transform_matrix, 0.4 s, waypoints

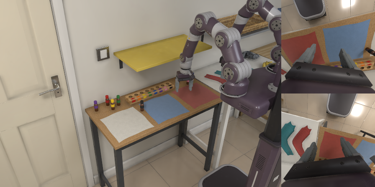R 353 -119 204, 0 0 -100, -40 92 0, 78. L 427 172 155, 0 0 -100, 40 92 0, 78. Base. Camera -598 1159 1027, 71 -45 -54, -55 -84 -2
right matrix: -0.915 -0.403 -0.001 0.353 -0.403 0.915 -0.003 -0.119 0.002 -0.003 -1.000 0.204; gripper: 0.078
left matrix: -0.915 0.403 -0.003 0.427 0.403 0.915 0.001 0.172 0.003 -0.001 -1.000 0.155; gripper: 0.078
base: 0.000 0.000 0.000

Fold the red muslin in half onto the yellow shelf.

right matrix: -0.788 -0.615 0.001 0.369 -0.615 0.788 0.003 -0.117 -0.002 0.002 -1.000 0.184; gripper: 0.072
left matrix: -0.784 0.620 -0.006 0.426 0.620 0.785 0.003 0.150 0.006 -0.001 -1.000 0.145; gripper: 0.072
